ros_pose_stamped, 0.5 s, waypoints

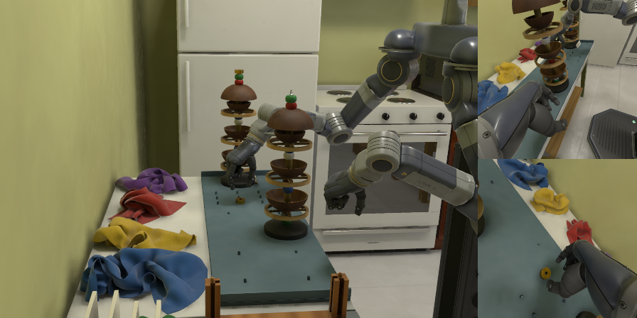R 570 -163 72, 0 0 -100, 93 38 0, 26, tips 15 19 124, 15 75 125, 7 43 74, -10 40 66, -21 39 60. L 354 217 140, -29 -31 -91, -72 70 0, 19, tips 15 -23 125, 16 -71 125, 6 -43 74, -10 -40 66, -22 -39 60. Base. Camera 747 1347 601, -11 -95 -28, -99 11 1
right_pose: {position: {x: 0.5701, y: -0.1626, z: 0.0723}, orientation: {x: -0.559, y: -0.829, z: 0.001, w: 0.001}}
right_gripper: {position: 0.0258}
right_thumb: {thumb_x: 0.0150, thumb_y: 0.0186, thumb_z: 0.1242}
right_index: {index_x: 0.0148, index_y: 0.0754, index_z: 0.1251}
right_middle: {middle_x: 0.0066, middle_y: 0.0433, middle_z: 0.0738}
right_ring: {ring_x: -0.0097, ring_y: 0.0404, ring_z: 0.0663}
right_little: {little_x: -0.0210, little_y: 0.0389, little_z: 0.0597}
left_pose: {position: {x: 0.3536, y: 0.2167, z: 0.1399}, orientation: {x: 0.379, y: -0.900, z: 0.085, w: 0.200}}
left_gripper: {position: 0.0194}
left_thumb: {thumb_x: 0.0148, thumb_y: -0.0227, thumb_z: 0.1248}
left_index: {index_x: 0.0155, index_y: -0.0712, index_z: 0.1255}
left_middle: {middle_x: 0.0064, middle_y: -0.0431, middle_z: 0.0738}
left_ring: {ring_x: -0.0097, ring_y: -0.0402, ring_z: 0.0660}
left_little: {little_x: -0.0216, little_y: -0.0389, little_z: 0.0596}
base: {forward: 0.0000, left: 0.0000, turn_left: 0.000}

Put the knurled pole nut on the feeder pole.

right_pose: {position: {x: 0.5711, y: -0.1620, z: 0.0271}, orientation: {x: -0.559, y: -0.829, z: 0.001, w: 0.001}}
right_gripper: {position: 0.0260}
right_thumb: {thumb_x: 0.0152, thumb_y: 0.0193, thumb_z: 0.1242}
right_middle: {middle_x: 0.0066, middle_y: 0.0432, middle_z: 0.0734}
right_ring: {ring_x: -0.0097, ring_y: 0.0404, ring_z: 0.0659}
right_little: {little_x: -0.0208, little_y: 0.0388, little_z: 0.0597}
left_pose: {position: {x: 0.3537, y: 0.2170, z: 0.1399}, orientation: {x: 0.379, y: -0.900, z: 0.085, w: 0.200}}
left_gripper: {position: 0.0193}
left_thumb: {thumb_x: 0.0147, thumb_y: -0.0228, thumb_z: 0.1248}
left_index: {index_x: 0.0155, index_y: -0.0710, index_z: 0.1254}
left_middle: {middle_x: 0.0063, middle_y: -0.0431, middle_z: 0.0737}
left_ring: {ring_x: -0.0098, ring_y: -0.0402, ring_z: 0.0660}
left_little: {little_x: -0.0215, little_y: -0.0388, little_z: 0.0597}
